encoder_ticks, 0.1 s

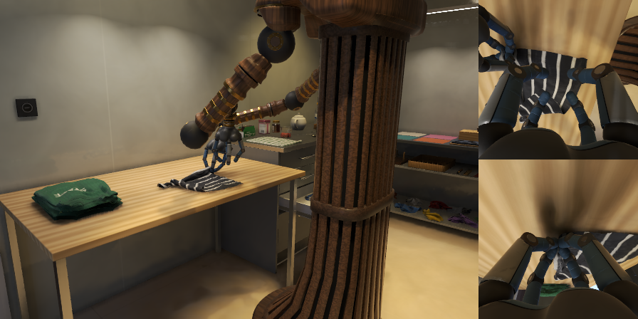R joints 28 60 -94 68 79 -62 -97, 753 -36 836, 0 34 -94, -71 66 24, 1, tips 0 -11 175, 11 0 174, 2 9 174, -10 -2 174. L joints 35 43 -87 110 41 -100 115, 579 2 931, 12 -7 -99, -65 -76 -2, 58, tips 0 38 179, 39 0 179, 0 -39 179, -39 0 179. Torso joints 471. Base. Camera -664 1182 1319, 68 -69 -22, -71 -70 0
2364,2734,975,2823,2948,1339,949,1,0,-11,175,11,0,174,2,9,174,-10,-2,174,2448,2542,1054,3304,2511,913,3360,58,0,38,179,39,0,179,0,-39,179,-39,0,179,471,0,0,2048

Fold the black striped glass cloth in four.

2364,2734,976,2822,2949,1339,948,0,0,11,158,-21,0,148,0,-24,146,22,0,147,2426,2537,1065,3293,2537,874,3354,58,0,38,179,39,0,179,0,-38,179,-39,0,179,471,0,0,2048
